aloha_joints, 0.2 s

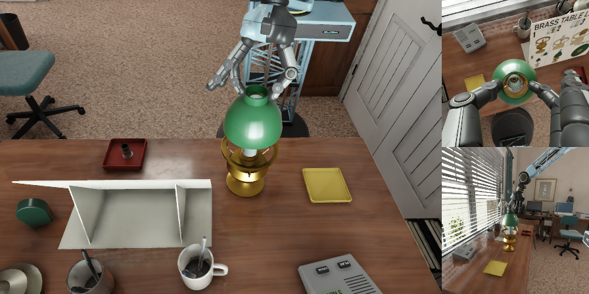R joints 33 17 21 111 -12 31 100, 716 -177 371, 37 -10 -92, -26 -97 0, 49, tips 0 -37 175, 30 103 174, 0 36 178, -30 94 177. Torso joints 509. Camera 1240 -246 754, -66 -2 -75, -4 100 1
[0.575, 0.298, 0.366, 1.940, -0.218, 0.536, 1.751, 0.32, 0.000, -0.037, 0.175, 0.030, 0.103, 0.174, 0.000, 0.036, 0.178, -0.030, 0.094, 0.177, 0.509]

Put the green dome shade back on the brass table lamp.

[0.527, 0.332, 0.320, 1.976, -0.269, 0.460, 1.802, 0.23, 0.000, -0.013, 0.168, 0.030, 0.108, 0.170, 0.000, -0.001, 0.165, -0.030, 0.094, 0.177, 0.509]
